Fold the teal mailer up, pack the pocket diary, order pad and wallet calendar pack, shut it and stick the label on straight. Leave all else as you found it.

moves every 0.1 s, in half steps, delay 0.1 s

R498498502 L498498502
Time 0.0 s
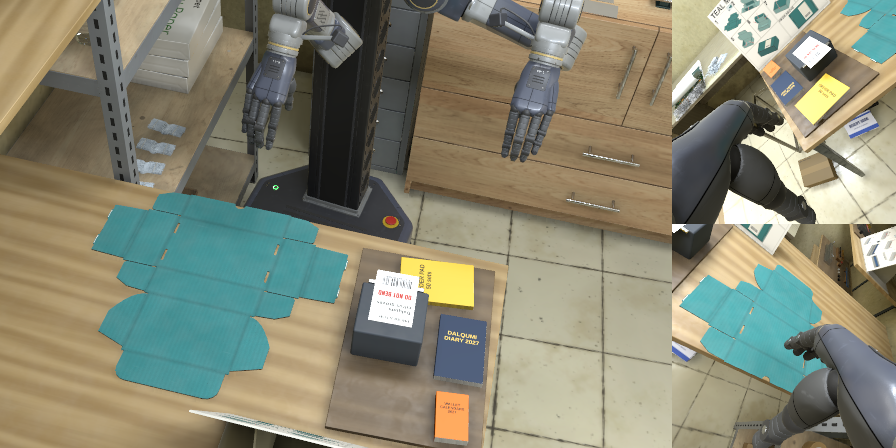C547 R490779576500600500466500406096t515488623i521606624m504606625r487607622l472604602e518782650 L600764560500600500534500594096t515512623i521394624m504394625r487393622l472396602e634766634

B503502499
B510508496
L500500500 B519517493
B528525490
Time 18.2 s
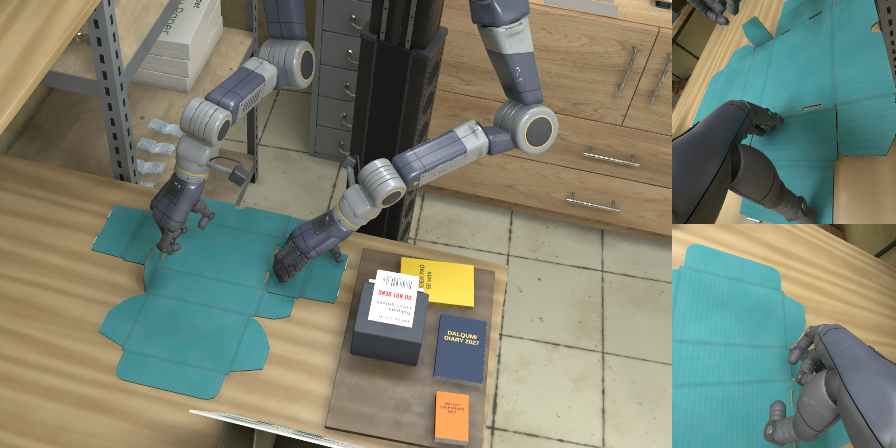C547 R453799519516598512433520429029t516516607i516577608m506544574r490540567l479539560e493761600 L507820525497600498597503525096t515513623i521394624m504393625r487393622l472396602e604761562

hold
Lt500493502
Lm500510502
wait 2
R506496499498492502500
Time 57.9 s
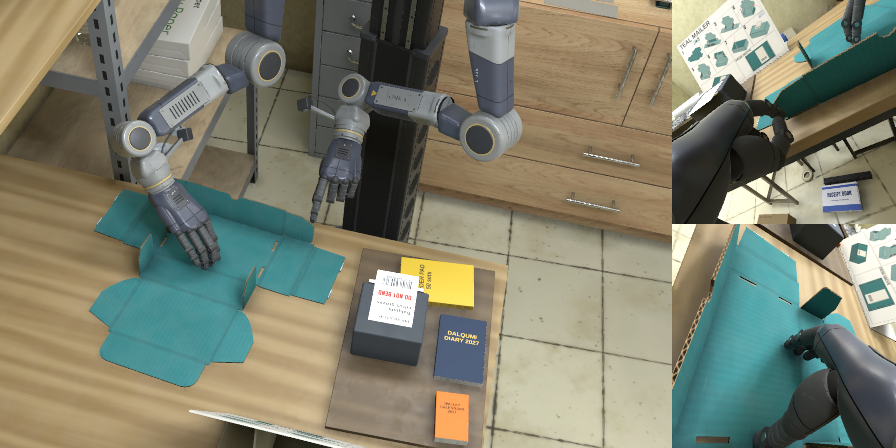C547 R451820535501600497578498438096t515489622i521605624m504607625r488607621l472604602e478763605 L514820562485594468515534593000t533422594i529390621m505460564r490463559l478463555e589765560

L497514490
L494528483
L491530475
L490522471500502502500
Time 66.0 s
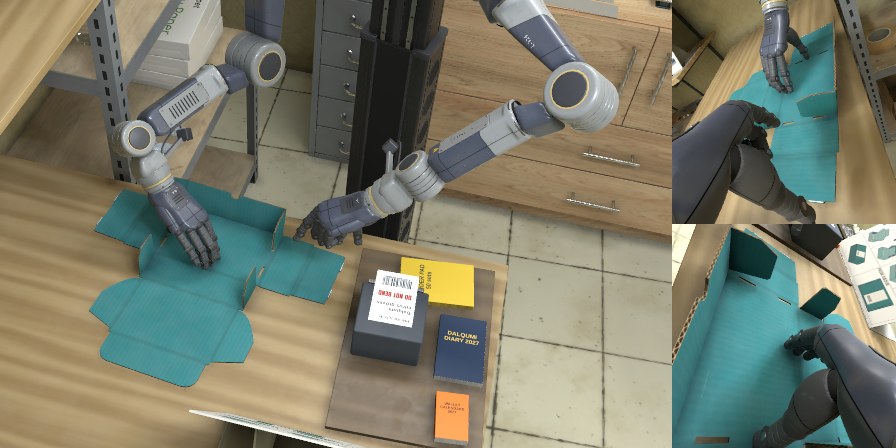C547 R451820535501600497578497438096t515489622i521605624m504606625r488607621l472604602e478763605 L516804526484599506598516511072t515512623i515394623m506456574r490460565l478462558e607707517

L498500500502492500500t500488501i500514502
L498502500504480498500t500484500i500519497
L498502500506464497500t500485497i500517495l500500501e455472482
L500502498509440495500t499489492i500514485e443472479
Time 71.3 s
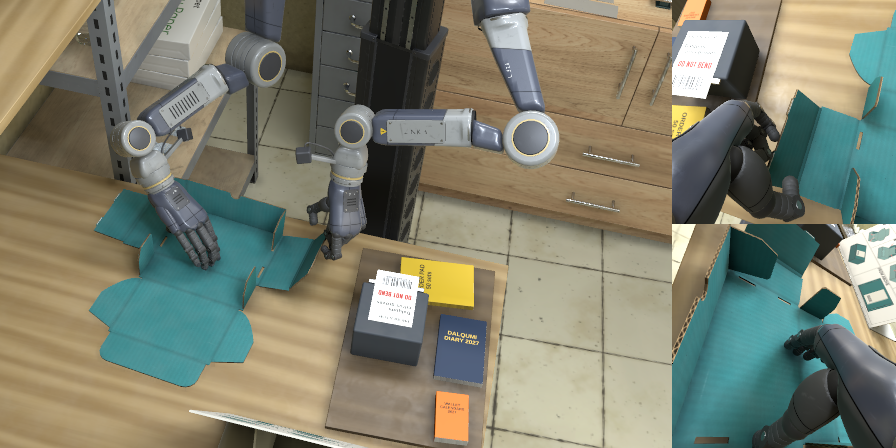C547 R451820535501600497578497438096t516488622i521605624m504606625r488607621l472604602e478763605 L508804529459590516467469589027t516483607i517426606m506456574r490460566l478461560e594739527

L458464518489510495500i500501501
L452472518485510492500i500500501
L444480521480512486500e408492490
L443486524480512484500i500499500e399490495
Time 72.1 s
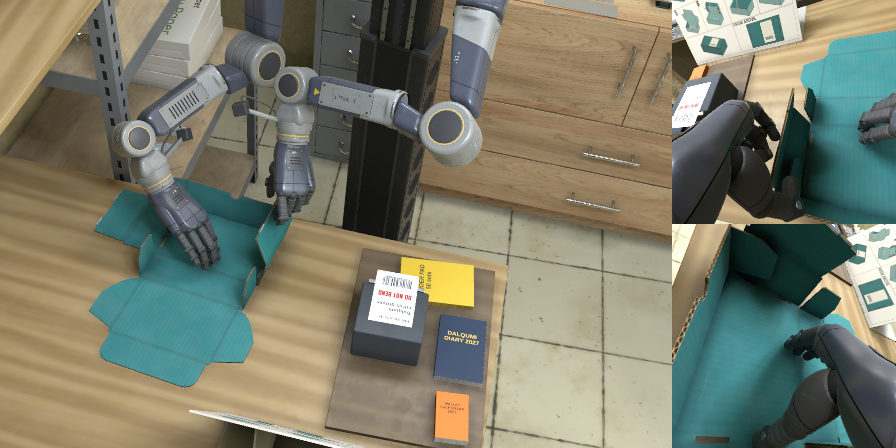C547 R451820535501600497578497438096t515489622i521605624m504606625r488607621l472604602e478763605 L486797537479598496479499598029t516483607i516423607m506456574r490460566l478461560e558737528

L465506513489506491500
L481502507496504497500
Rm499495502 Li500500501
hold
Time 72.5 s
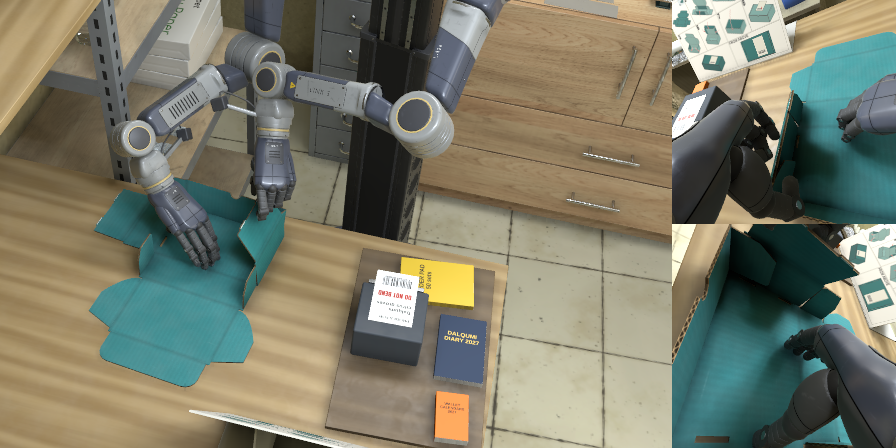C547 R451820535501600497578497438096t515489622i521605624m504607625r488607621l472604602e478763605 L482798539483598492482505598029t516483607i516422607m506456574r490460566l478461560e551736530

hold
L500502500
Rt500504501 L500500500
L506492497
Rm500495503 L512480496i500500499
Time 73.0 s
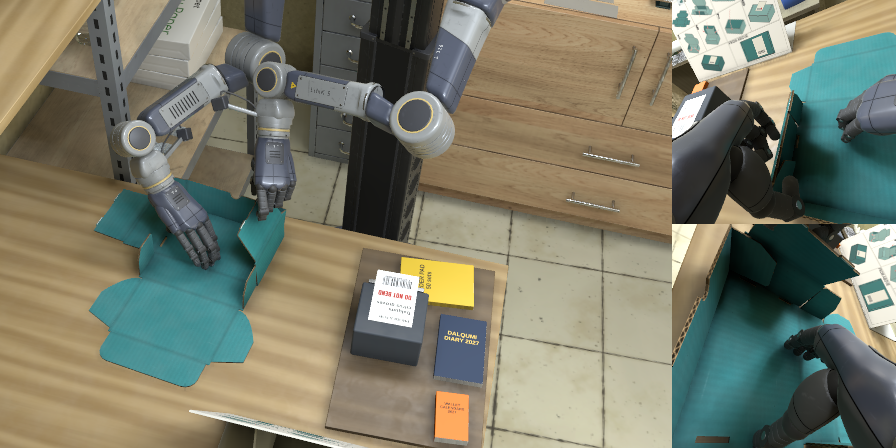C547 R451820535501600497578497438096t515489622i521605624m504607625r488607621l472604602e478763605 L482797539482598492482505598029t516483607i516422608m506456574r490460566l478461560e551736530

L517464494
L523456491
Rm500495502 L521462491i500501500e514482482
L513472494
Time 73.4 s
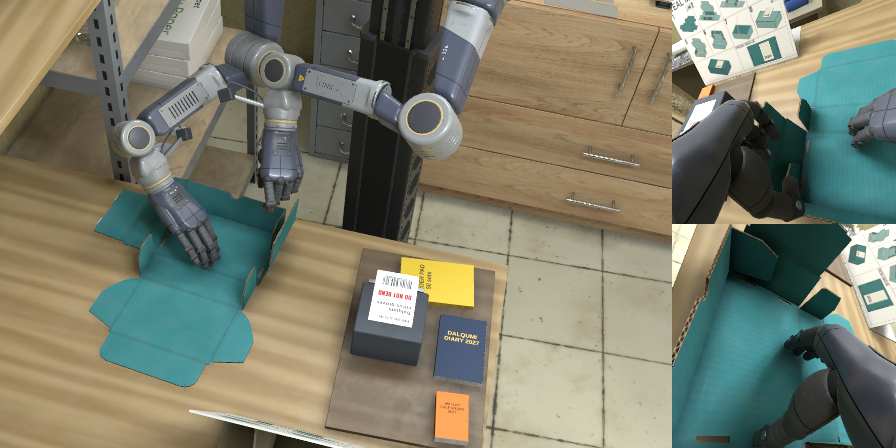C547 R451820535501600497578497438096t515489623i521605624m504607626r488607621l472604602e478763605 L486789538482598492482505598029t516483607i516422607m506456574r490460566l478461560e555733526

L506486497
L502496498
hold
hold
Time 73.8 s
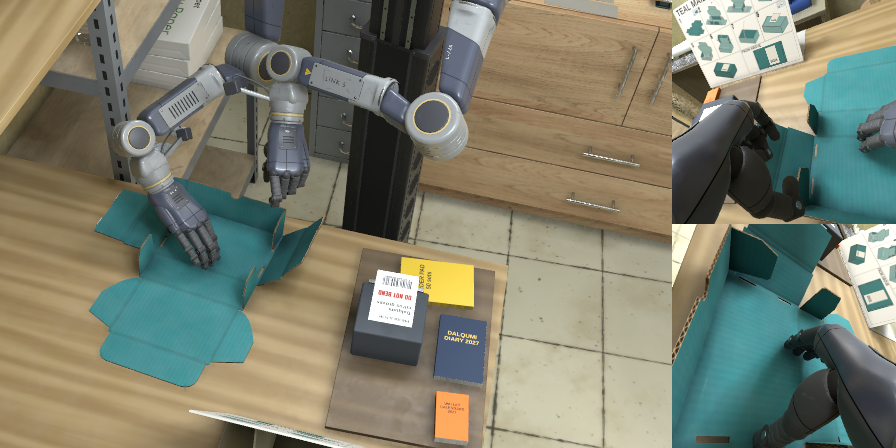C547 R451820535501600497578497438096t515489623i521605624m504606626r488607621l472604602e478763605 L488787537482598492482505598029t516483607i516423607m506456574r490460566l478461560e556732525

hold
Rm500495501
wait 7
Rm500495503 Li500499500
Lt500502504i500496506m500500504r500500501
Lt503509512i500488514m499497521r500502512l501501504
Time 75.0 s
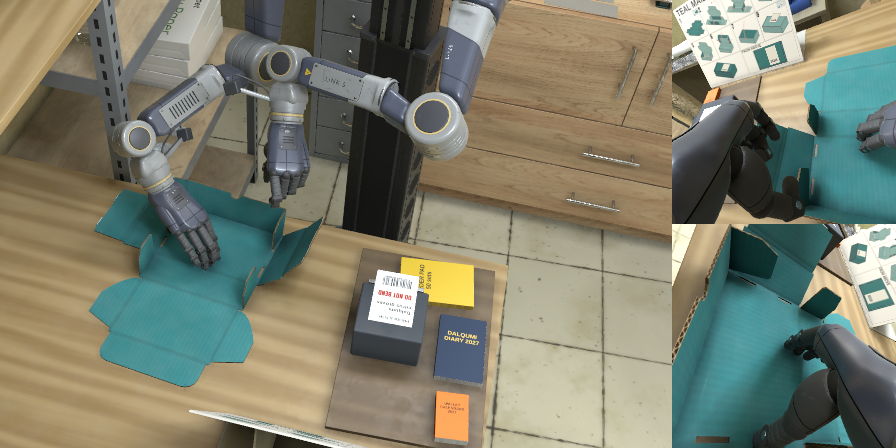C547 R451820535501600497578497438096t515489623i521605624m504607625r488607621l472604602e478763605 L488787537482598492482505598030t516484608i516422609m506456575r490460566l478461560e556732525

Lt500518516i502478516m498475542r498492537l501500525
Lt496523512i504477509m498452544r496456553l497477546
Lt498518505i505486503m499443529r496439542l492442540
Lt500510500m500466511r498448518l492437517
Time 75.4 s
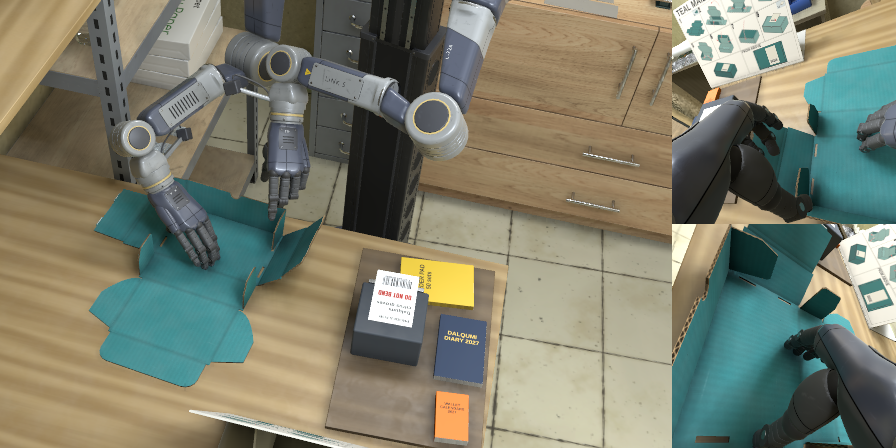C547 R451820535501600497578497438096t515489623i521605624m504607625r488607621l472604602e478763605 L488787537482598492482505598088t514507624i519395624m504414625r486425621l476440607e556732525

Lt501505499i502499500m500481500r501470501l497461498
Lm500492499r501487498l500483494
hold
hold
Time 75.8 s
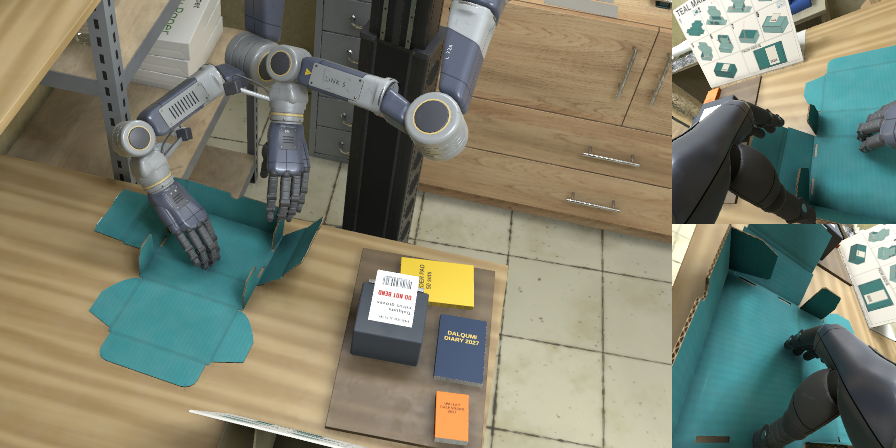C547 R451820535501600497578497438096t515489623i521605624m504607625r488607621l472604602e478763605 L488787537482598492482505598096t515512623i521397625m504394625r487394622l472397603e556732525

R505520509m500494502 L498502500498512498500t500486501i500507500m500510500r500508500l500507504
R505510509 L494502499495530495500t500483501i500510500m500512500r500512500
R503490508 L489502495493552491500t499485501i500511500m500512500r500512500e519468475
R503470506506502503500m501494501 L490502497493570489500t499494500i500510500m500512500r500511500l500508503e528452466
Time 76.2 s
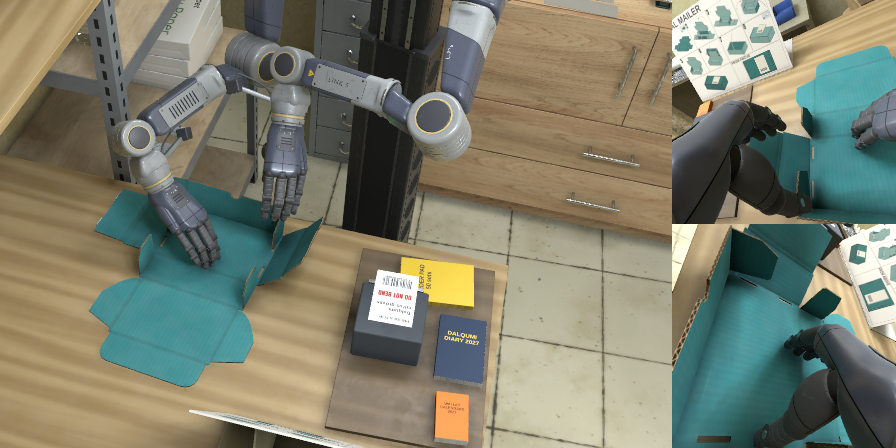C547 R451819536501600498578498438096t515492623i521605624m504604627r488607621l472604602e478764606 L486787536485599493505508600075t515497624i521407625m504405625r487405622l472404607e558729523

R500452502502508502500t500498500m500499500 L490502499493578489500t500496500i500505500m500505500r500505500l500504502e538444463
R496448502500516500500t500496500m500504498 L490502499494582489500i500504500m500505500r500505500l500503501e540440467
R488454502500528500500t500496500m500505499 L490502497494582489500t500494500i500499500m500499500r500503500l500503501e540436469
R482462498502538500500m500504499 L488502498496582488500t500489500i500503500m500502500e535432473
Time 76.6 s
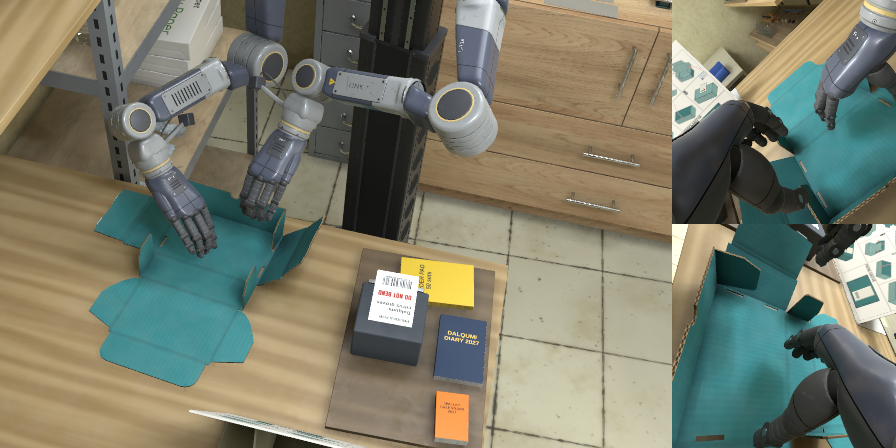C547 R449809536501600499570499428096t515489623i521605624m504605626r488607621l472604602e480764607 L483788535491599495562510577065t515492624i521413626m504412625r487412622l472409608e566716515

R477466495502546498500 L485502496497584490500t500501500i500501500e527426478
R475466493500552498500 L485504496499584490500t500504500m500502500e508416485
R473466497500552498500 L488506498501582490500t500506500e477398493
R475466497500550498500e517502506 L488504500503578492500
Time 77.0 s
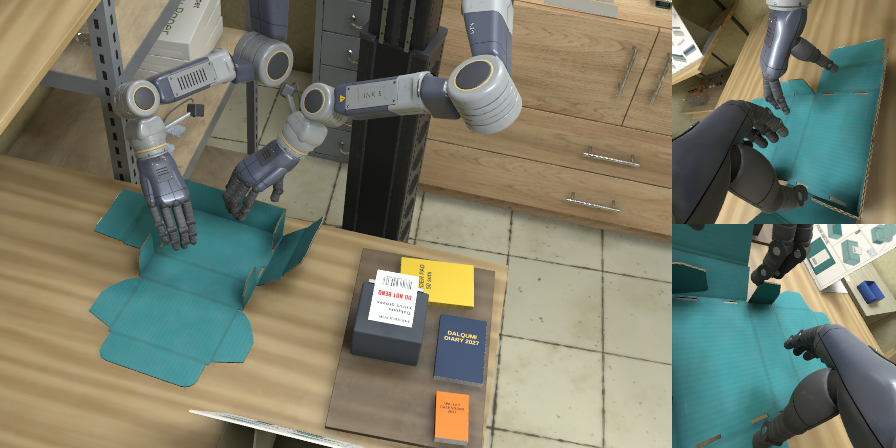C547 R444801534502600499538499408096t515488623i521605624m504607626r488607621l472604602e483766610 L481790535498600498597503524064t515492624i521414626m504413625r487413622l472411609e567697512

R477472497500544498500 L486502500501558496500
R484478498500536500500 L484502498502536500500
R486480500500534500500 L486508500502526502500
R483478496502536498500 L488512500500520500500e453484524
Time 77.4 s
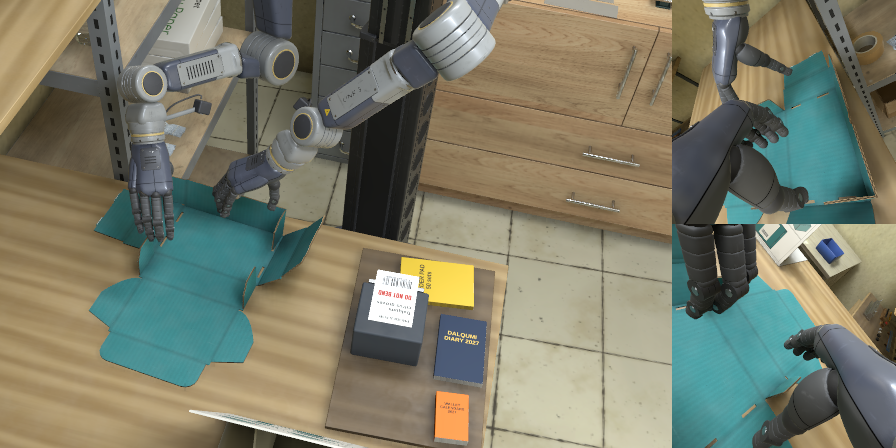C547 R439796534503600499508498400096t515488623i521605624m504607626r488607621l472604602e485766612 L478791534499600499599501490064t515493624i521414626m504413625r487413622l472411609e551680518

R483480494502538498500 L492520503500514498500e471506512
R487490490502536500500 L495526505
R490504487504532499500 L495528505502502498500
R492516485506526499500 L493526505
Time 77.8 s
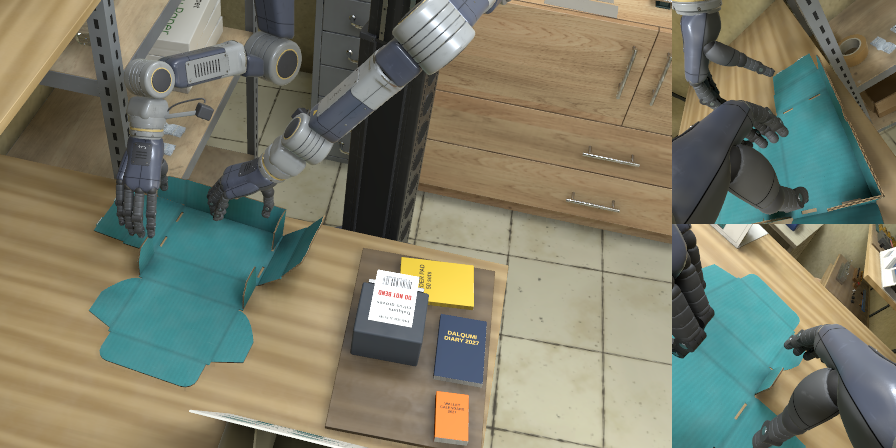C547 R435794531504600500480501402096t515488623i521605624m504607626r488607621l472604602e486766611 L476796535500600500599500483064t515493624i521414626m504413625r487413622l472411609e546683520

R496528482506520499500 L493524505
R498528484504514499500 L495524505
R501518490502510500500 L496526502
R501508496502506500500 L496540502
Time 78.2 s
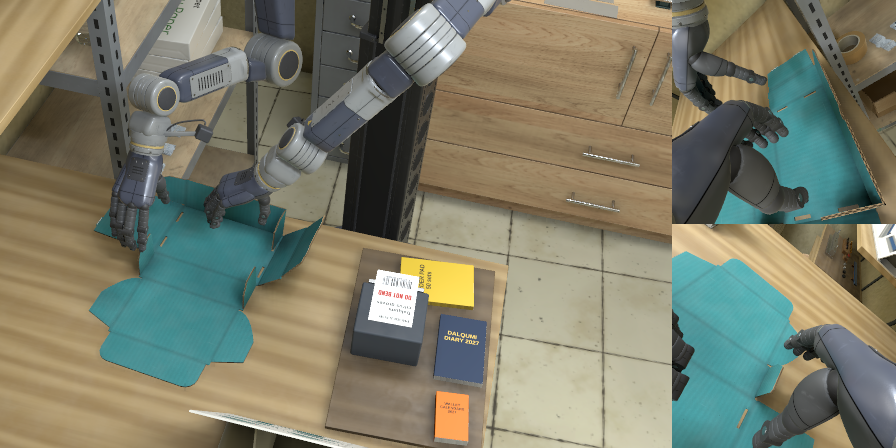C547 R434800528505600503469505405096t515488623i521605624m504607626r488607621l472604602e487765609 L474802535501600500599500484064t515493624i521414626m504413625r487413622l472411609e545688520

R502502500 L497560504
L499570504
L500568502
L502554500
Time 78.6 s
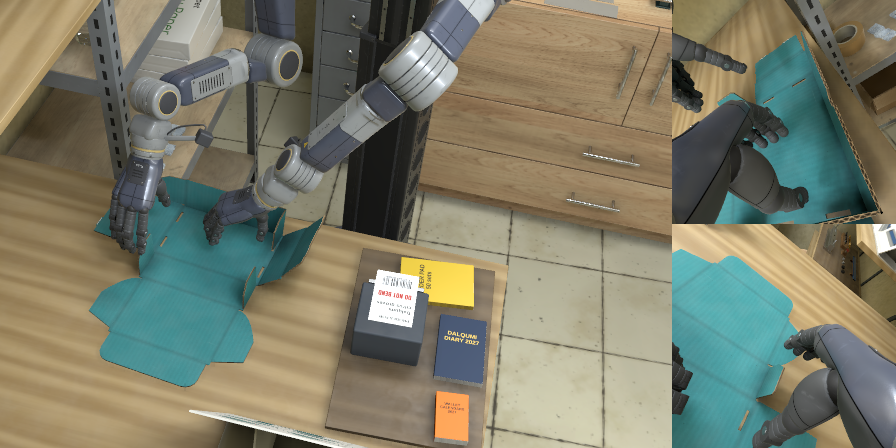C547 R434800528505600504468505405096t515488623i521605624m504607626r488607621l472604602e487765608 L474816535501600500599499483064t515493624i521414626m504413625r487413622l472411609e544703520

L502538502
L502526502
L506532501
L506536501i500498500
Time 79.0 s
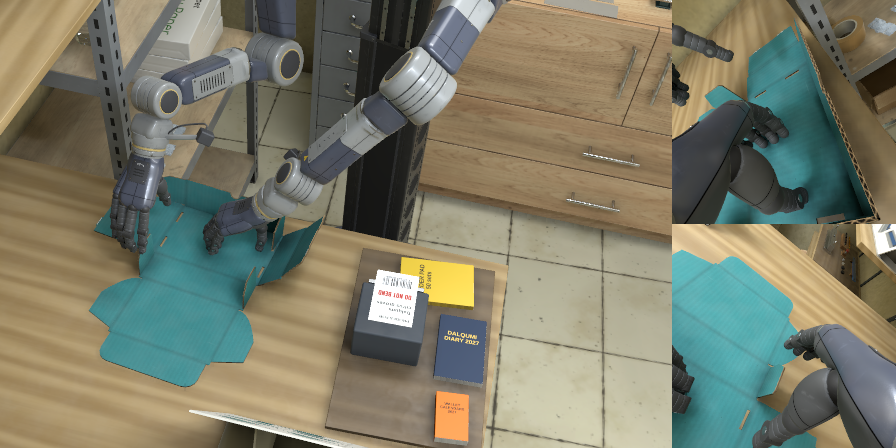C547 R435800528505600503468505405096t515488623i521605624m504607626r488607621l472604602e487765608 L473820536499600500599501484063t515494624i521416625m504415625r487413622l472411609e544708521

Li500497500m500498501
Li500496500m500497501
Lt500498501i500495500
Lm499496501
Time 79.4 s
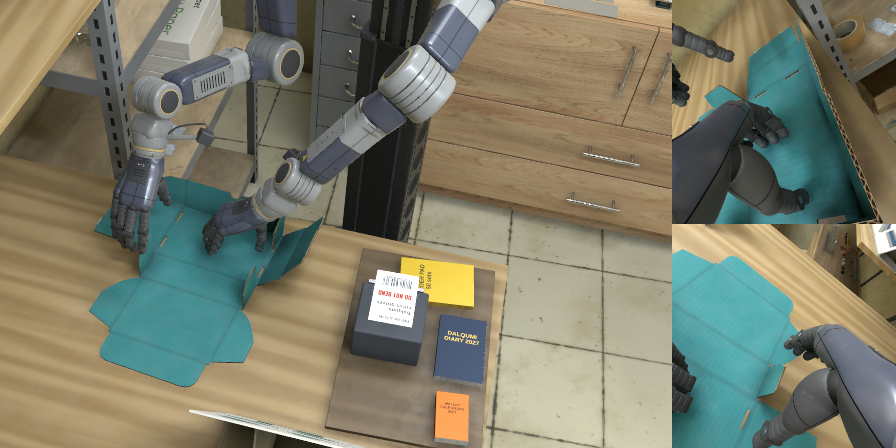C547 R435800528505600504468505405096t515488623i521605624m504607626r488607621l472604602e487765608 L473820536500600500599501484063t515494624i521417625m504416625r487413622l472411609e544707521

Lt500497501i499494501
R498502498 Li499494501m499495502
R495502495 L508536501i499493501
hold
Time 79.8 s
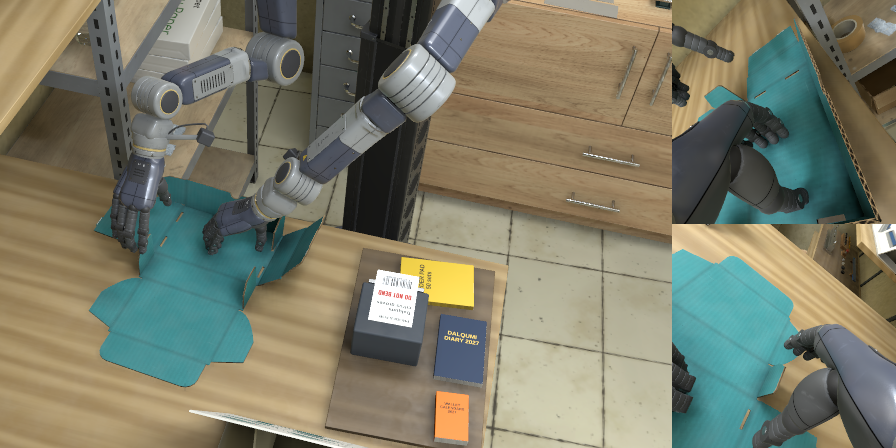C547 R435800528505600503468505405096t515488623i521605624m504607626r488607621l472604602e487765608 L473820536499600500599501483063t515493624i521416626m504415625r487413622l472411609e544707521

R496502497 Lt500497501m500495501
Li500492499m500495501
Lm500494501
Lt500498500i500492499
